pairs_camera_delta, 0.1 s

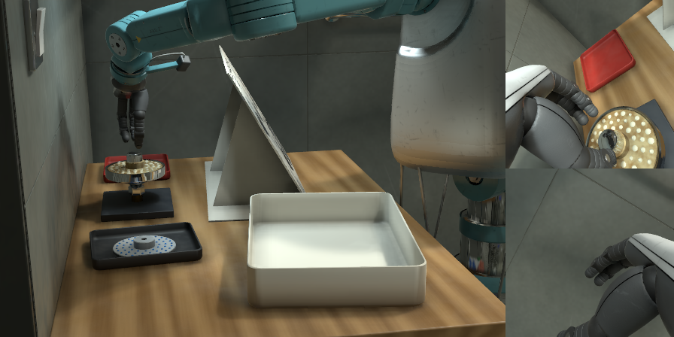R 377 -112 1979, -35 71 61, -22 -70 68, 70, tips 15 4 125, 21 89 125, 4 90 125. L -217 -57 1487, 2 97 26, 35 24 -90, 43, tips 15 -18 124, 21 -76 125, 4 -76 125. Base. Camera 465, -2 -97 -26

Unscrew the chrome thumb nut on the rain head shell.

R: position x=+0 y=+0 z=+0 grip=-1 thumb thumb_x=+0 thumb_y=+0 thumb_z=-1 index index_x=+0 index_y=+0 index_z=+0 middle middle_x=+0 middle_y=+0 middle_z=+0 | L: position x=+0 y=+16 z=+5 rotation rx=+0.2 ry=+10.0 rz=+3.0 grip=+1 thumb thumb_x=+0 thumb_y=+0 thumb_z=+0 index index_x=+0 index_y=+0 index_z=+0 middle middle_x=+0 middle_y=+0 middle_z=+0
